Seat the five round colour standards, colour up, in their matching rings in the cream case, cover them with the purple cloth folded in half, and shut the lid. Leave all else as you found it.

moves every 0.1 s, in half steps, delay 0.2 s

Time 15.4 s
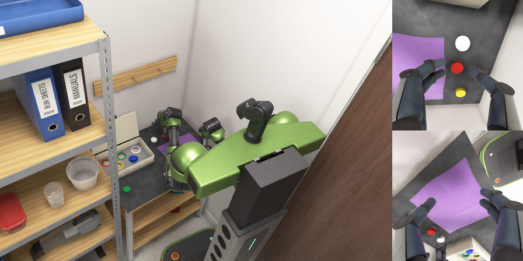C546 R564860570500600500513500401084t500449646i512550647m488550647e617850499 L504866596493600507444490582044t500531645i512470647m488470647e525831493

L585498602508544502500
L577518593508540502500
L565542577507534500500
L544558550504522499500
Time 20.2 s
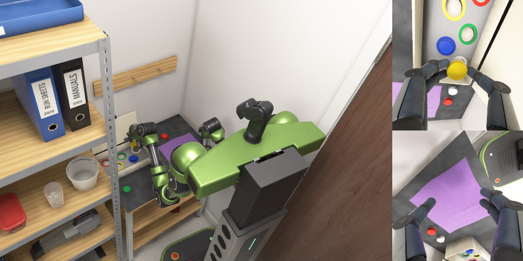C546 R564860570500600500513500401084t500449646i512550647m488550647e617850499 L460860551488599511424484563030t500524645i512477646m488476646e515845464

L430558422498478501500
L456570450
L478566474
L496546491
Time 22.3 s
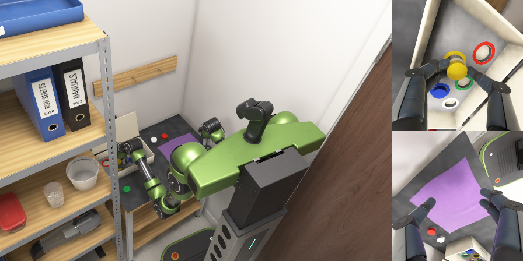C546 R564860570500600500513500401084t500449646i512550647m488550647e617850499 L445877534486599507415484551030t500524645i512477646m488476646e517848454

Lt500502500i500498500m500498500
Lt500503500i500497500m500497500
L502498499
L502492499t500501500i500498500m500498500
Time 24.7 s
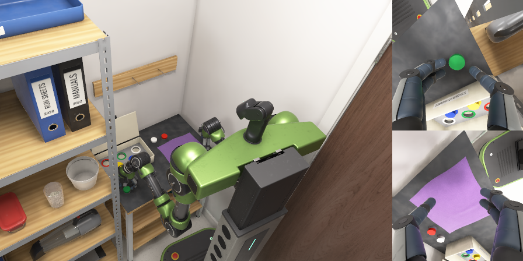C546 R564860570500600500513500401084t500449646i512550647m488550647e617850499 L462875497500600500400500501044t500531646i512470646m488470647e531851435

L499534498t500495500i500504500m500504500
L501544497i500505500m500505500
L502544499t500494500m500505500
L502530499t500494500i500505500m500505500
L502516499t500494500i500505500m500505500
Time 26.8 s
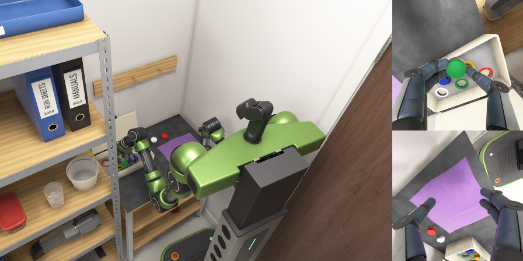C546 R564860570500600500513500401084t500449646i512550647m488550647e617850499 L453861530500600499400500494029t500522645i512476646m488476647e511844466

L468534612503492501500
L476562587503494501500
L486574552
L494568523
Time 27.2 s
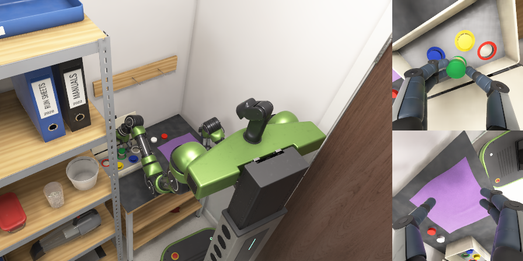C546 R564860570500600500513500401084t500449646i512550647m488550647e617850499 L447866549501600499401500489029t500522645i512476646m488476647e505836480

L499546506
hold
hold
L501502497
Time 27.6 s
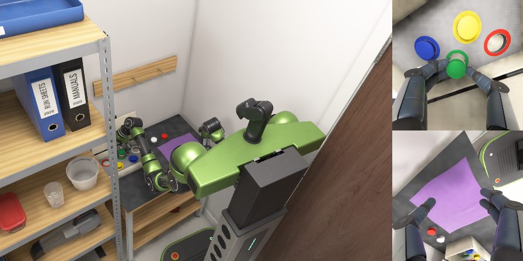C546 R564860570500600500513500401084t500449646i512550647m488550647e617850499 L446875552500600499401500489029t500522645i512476646m488476647e505836481

hold
hold
hold
L501504497
L499512496
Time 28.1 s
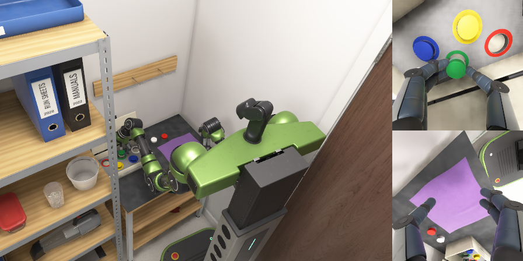C546 R564860570500600500513500401084t500449646i512550647m488550647e617850499 L446875552500600500401500489029t500522645i512476646m488476647e505836480

L499522496
L499528496t500491498i500508498m500509498
L501526497t500497499i500503499m500503499
L502520499t500501500i500499500m500499500
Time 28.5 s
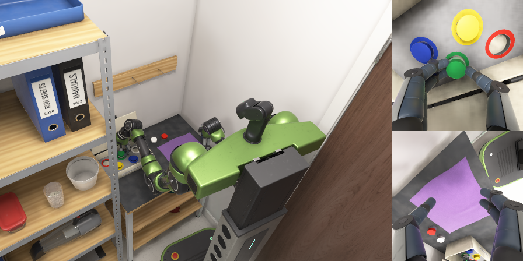C546 R564860570500600500513500401084t500449646i512550647m488550647e617850499 L446879552500600500401500489029t500522645i512476646m488476647e505836480

Lt500502500i500498500m500498500
Lt500503500i500497500m500497500
L502496499t500503500i500496500m500496500
L502492499i500498500
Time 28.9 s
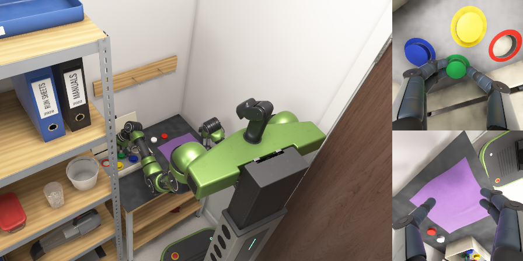C546 R564860570500600500513500401084t500449646i512550647m488550647e617850499 L446881552500600500401500489034t500525645i512474646m488474647e506837479

L502478499t500503500
L502458499t500504500i500498500m500498500
L508428505t500504500
L520406513503502501500i500498500
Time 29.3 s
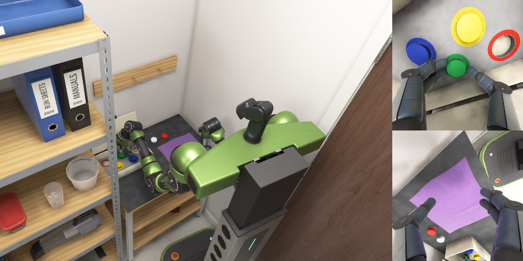C546 R564860570500600500513500401084t500449646i512550647m488550647e617850499 L446877552500600500401500489041t500529645i512471646m488470647e506836479

L549418535506506501500
L578446557507512500500t500501500
L600476573510516501500
L608492582514520500500
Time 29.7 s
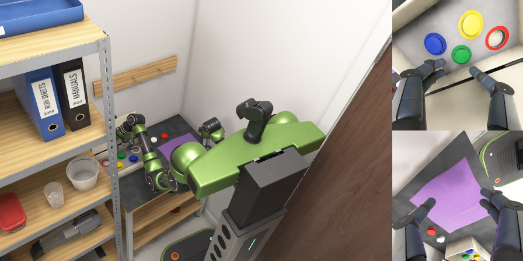C546 R564860570500600500513500401084t500449646i512550647m488550647e617850499 L453866557500600502400500492044t500531645i512470646m488469647e507835483

L611498586517522501500
L609498587519522500500
L607494588518520498500
L604496587518518498500
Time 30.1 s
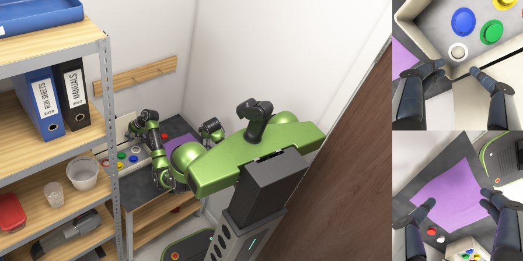C546 R564860570500600500513500401084t500449646i512550647m488550647e617850499 L471865571500599511400499504045t500531645i512470646m488469647e514835486

L595518579513516498500
L580542567511512498500
L552558543
L528560520
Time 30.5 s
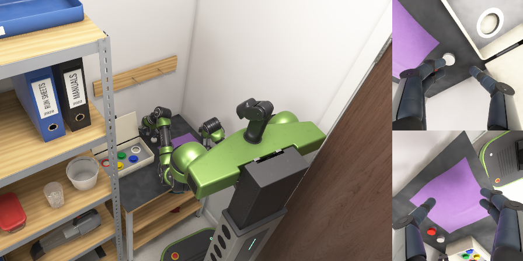C546 R564860570500600500513500401084t500449646i512550647m488550647e617850499 L487867586502598518401499513045t500531645i512470646m488469647e519833490

L509542503
L503522498
L501506497
hold
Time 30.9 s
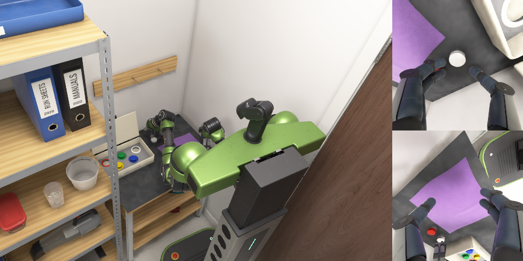C546 R564860570500600500513500401084t500449646i512550647m488550647e617850499 L490875588503598520401500514045t500531645i512470646m488469647e521833490

hold
L501516497
L501532497t500496500i500504500m500505500
L501544497i500505500
L501542497t500495500i500505500m500505500
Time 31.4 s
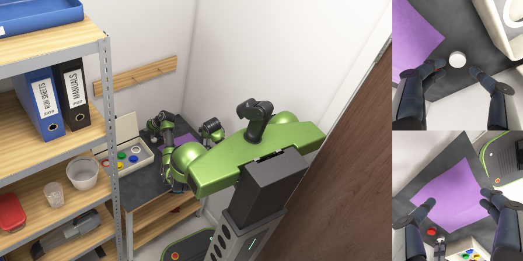C546 R564860570500600500513500401084t500449646i512550647m488550647e617850499 L490878588503598520401500514043t500531645i512470646m488470647e521833490

L501530497t500495500i500505500m500505500
Lt500496500i500505500m500505500
Lt500501500i500505500m500505500
L502500499t500498500i500501500m500502500
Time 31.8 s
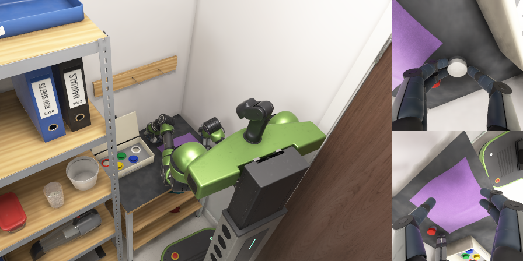C546 R564860570500600500513500401084t500449646i512550647m488550647e617850499 L490883588503598520401500514033t500526645i512476646m488476647e521833489

L500498500t500493498i500504499m500505498
L500492500t500487496i500507497m500508497
L499474498t500486496i500509497m500509497
L498452497m500510497
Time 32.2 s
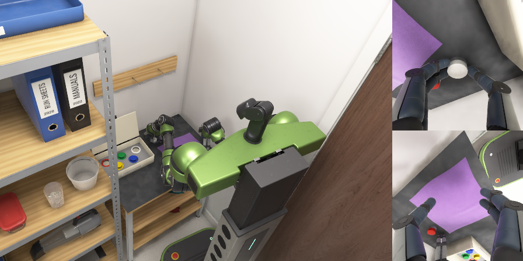C546 R564860570500600500513500401084t500449646i512550647m488550647e617850499 L490883588503598520401500514030t500524645i512477646m488477646e521833489

L485426481i500510497
L470410462
L449406440
L432416425
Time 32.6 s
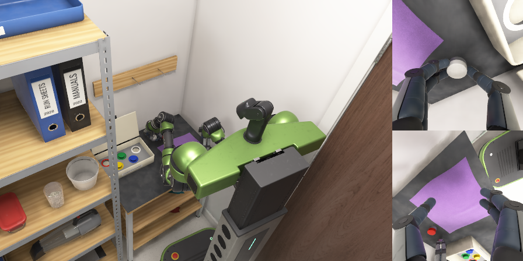C546 R564860570500600500513500401084t500449646i512550647m488550647e617850499 L488873586503598520401500514029t500524645i512477646m488477646e520834488

L413440418
L402470418
L410516427
L427552443
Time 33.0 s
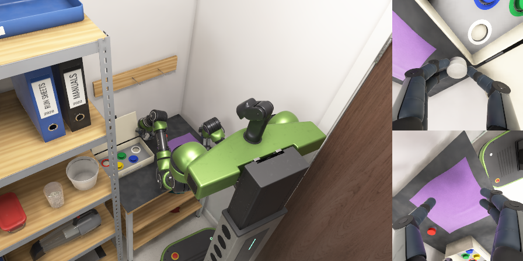C546 R564860570500600500513500401084t500449646i512550647m488550647e617850499 L475862573503598520401500514029t500524645i512477646m488477646e515837482

L455570465
L479566483
L494544494
hold
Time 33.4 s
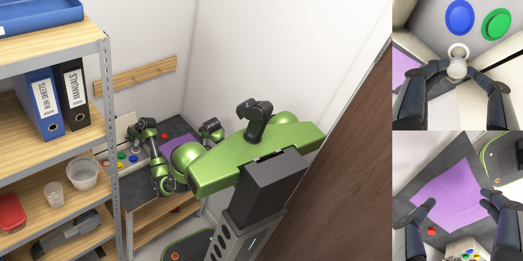C546 R564860570500600500513500401084t500449646i512550647m488550647e617850499 L465872566503598520401500514029t500524645i512477646m488477646e513840476

hold
hold
hold
L502504496
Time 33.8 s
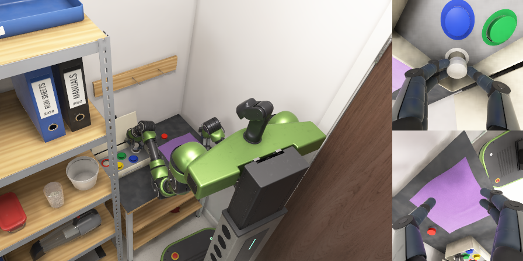C546 R564860570500600500513500401084t500449646i512550647m488550647e617850499 L465875566503598520401500514029t500524645i512477646m488477646e514841475

L504512495
L504522495
L503528498t500491497i500507498m500508498
L502526499t500497499i500503499m500503499
L502520499t500501500i500499500m500499500
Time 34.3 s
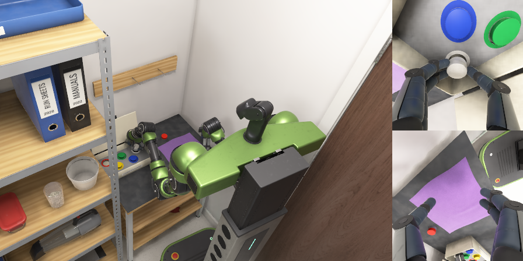C546 R564860570500600500513500401084t500449646i512550647m488550647e617850499 L466879566503598520401500514030t500524645i512477646m488477646e514841474

Lt500502500i500498500m500498500
L501504497t500503500i500497500m500497500
L501500497i500497500m500497500
L499492498t500502500i500497500
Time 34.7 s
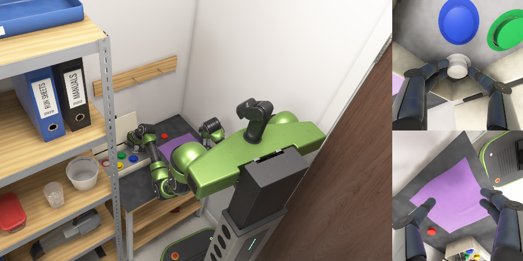C546 R564860570500600500513500401084t500449646i512550647m488550647e617850499 L466881566503598520401500514035t500527645i512476646m488475647e514841474

L501480497t500501500
L502462499t500502500i500496500m500496500
L508434505t500503500
L518414512498502501500
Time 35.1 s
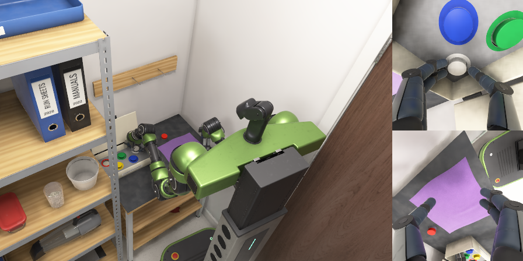C546 R564860570500600500513500401084t500449646i512550647m488550647e617850499 L465878566503598520401500514039t500529645i512472646m488472647e514841474

L545422533496504501500
L572448551491508501500
L592476569487510502500
L602492577485510503500
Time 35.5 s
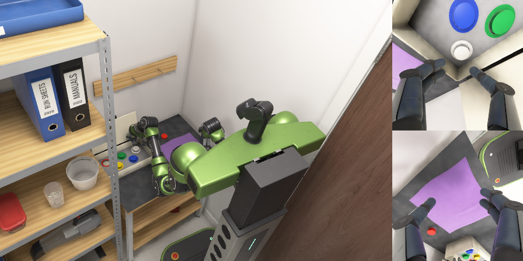C546 R564860570500600500513500401084t500449646i512550647m488550647e617850499 L471866570503598518401500516044t500531645i512470646m488470647e515838480

L603498581483510504500
L604496583483510504500
L602492584483510504500
L598492582486510504500
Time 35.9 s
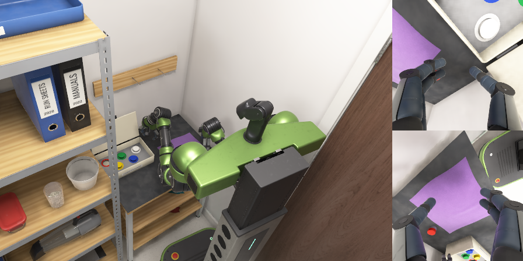C546 R564860570500600500513500401084t500449646i512550647m488550647e617850499 L488866584502600508402500522044t500531645i512470646m488469647e520831493

L586514570489508502500
L569540555492506503500
L542556532
L521556515
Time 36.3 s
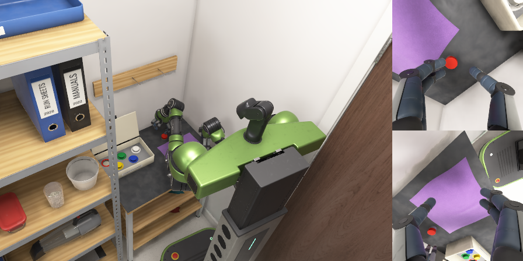C546 R564860570500600500513500401084t500449646i512550647m488550647e617850499 L503868596500600500404500527044t500531645i512470646m488469647e526820505

L507538503
L502518499502500499500
hold
hold
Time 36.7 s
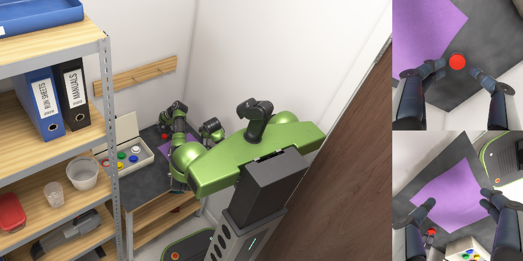C546 R564860570500600500513500401084t500449646i512550647m488550647e617850499 L506875598500600500404500527044t500531645i512470646m488469647e527818507

hold
hold
hold
L498498497
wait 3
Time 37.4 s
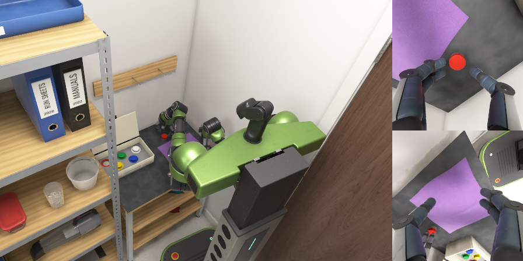C546 R564860570500600500513500401084t500449646i512550647m488550647e617850499 L506875598500600500404500527044t500531645i512470646m488469647e527818507

L499516496
L499532496t500497501i500504501m500504500
L499544496t500496501m500505500
L499542498t500496500i500505500m500505500
L499528498t500495500i500506500m500505500
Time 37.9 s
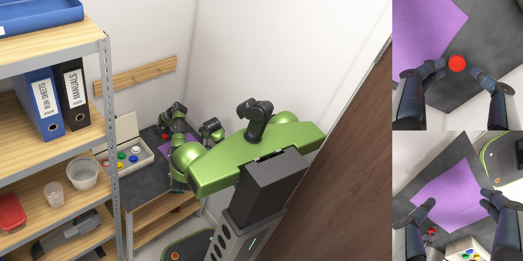C546 R564860570500600500513500401084t500449646i512550647m488550647e617850499 L505879598500600500404500527042t500530645i512471647m488471647e527818507

Lt500495500i500506500m500505500
Lt500495500i500506500m500502500
Lt500498499i500502499m500502499
L501498497t500493498i500505498m500506499
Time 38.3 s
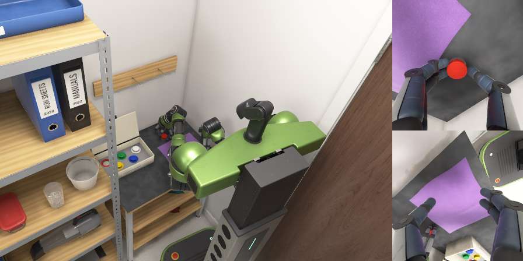C546 R564860570500600500513500401084t500449646i512550647m488550647e617850499 L505883598500600500404500527031t500525646i512477647m488476647e527818507

L501492497t500488496i500509497m500509497
L501474497t500487496i500511497m500510497
L496452493t500487496m500511497
L472434475500498500500i500511497
L444424451500496500500
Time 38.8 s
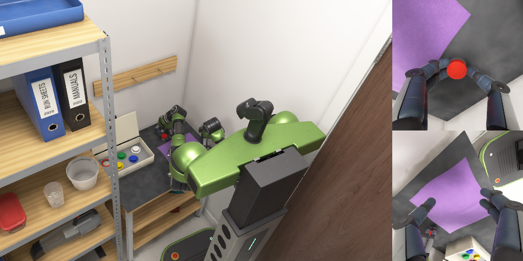C546 R564860570500600500513500401084t500449646i512550647m488550647e617850499 L505881598500600500404500527029t500524645i512478647m488477646e527818507

L421428430499494498500
L408436417499492498500
L400446412497492499500
L396454410498490501500
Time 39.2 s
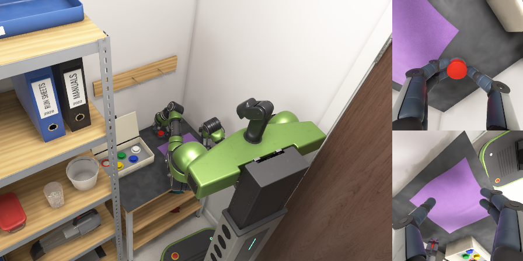C546 R564860570500600500513500401084t500449646i512550647m488550647e617850499 L496870590500600500403500525029t500524645i512478647m488477646e522826499

L394460411498490501500
L392466411498488501500
L390470412500488500500
L387478411500486500500
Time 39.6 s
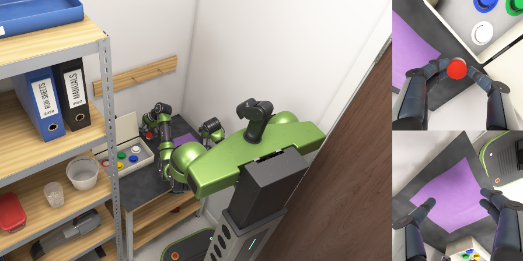C546 R564860570500600500513500401084t500449646i512550647m488550647e617850499 L479862576500600500402500520029t500524645i512478647m488477646e515831491

L386484412500486500500
L386492412500486500500
L387498414500488500500
L387504414499488503500
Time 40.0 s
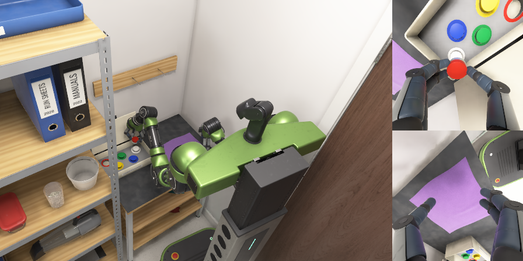C546 R564860570500600500513500401084t500449646i512550647m488550647e617850499 L460859561501600500401501512029t500524645i512478647m488477646e508834484

L388514416499490503500
L389524417499490503500
L402546426500492500500
L419568438500494500500
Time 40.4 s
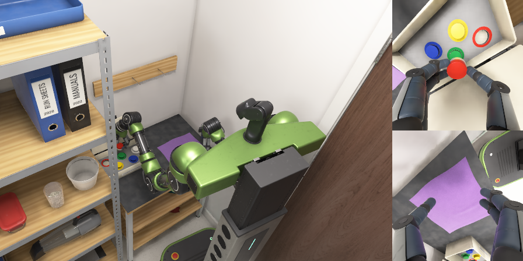C546 R564860570500600500513500401084t500449646i512550647m488550647e617850499 L440860547500600500400500505029t500524645i512478647m488477646e501836478

L451576461500496500500
L477568479
L493544493
hold
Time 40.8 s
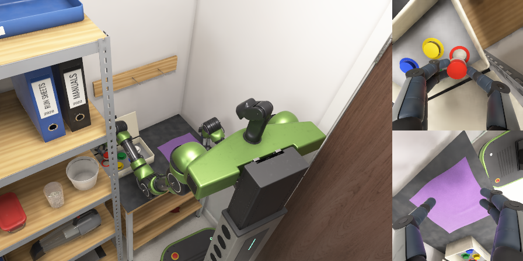C546 R564860570500600500513500401084t500449646i512550647m488550647e617850499 L427872538501600500400501502029t500524645i512478647m488477646e499837473

L502506499
hold
hold
hold
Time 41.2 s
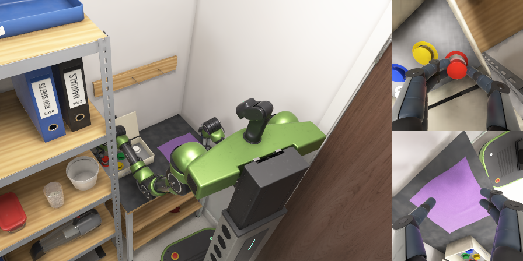C546 R564860570500600500513500401084t500449646i512550647m488550647e617850499 L427875538500600500400500502029t500524645i512478647m488477646e499838473

hold
hold
L503496501
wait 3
L503504498
L505512497
L507522496
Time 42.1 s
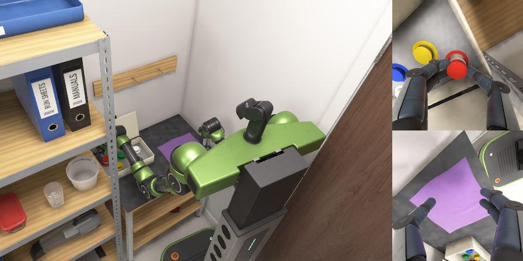C546 R564860570500600500513500401084t500449646i512550647m488550647e617850499 L427875538500600500400500502029t500524645i512478647m488477646e499838473

L505528497t500491497i500508498m500508498
L503526498t500497499i500503499m500503499
L502520499t500501500i500499500m500499500
Lt500502500i500498500m500498500
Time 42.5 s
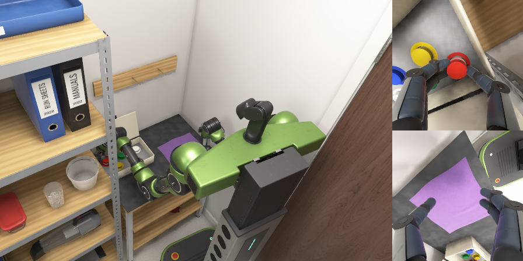C546 R564860570500600500513500401084t500449646i512550647m488550647e617850499 L428879538500600500400500502029t500524645i512478647m488477646e500838472

Lt500503500i500496500m500496500
L501498497t500503500i500495500m500496500
L502492499
L502478499t500502500i500498500
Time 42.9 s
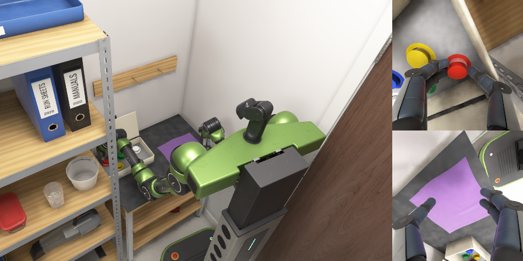C546 R564860570500600500513500401084t500449646i512550647m488550647e617850499 L428881538500600500400500502035t500527645i512475647m488474647e500838472

L502460499t500505500i500496500m500496500
L513434501500504500500t500512500i500488500m500488500
L529416505500510500500t500520500i500480500m500481500
L564422513498522501500t500517500i500481500m500482500
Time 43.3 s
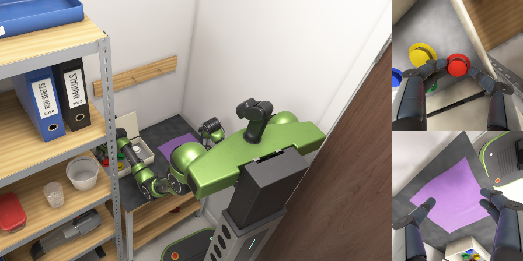C546 R564860570500600500513500401084t500449646i512550647m488550647e617850499 L428877538500600500400500502044t500531645i512471647m488470647e500838472

L594442520498534501500t500511500
L615468523497542499500
L622484523499544498500
L623492525499546498500
